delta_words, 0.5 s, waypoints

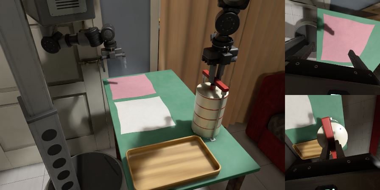R 267 369 673, 0 100 0, 97 0 26, 19. L -167 505 1068, 7 100 5, 98 -8 20, 110. Base. Camera 625, -1 54 84, 100 1 0

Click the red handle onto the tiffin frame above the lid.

R down 8 near 1 tipaway 0 close 18 L right 0 B500500500
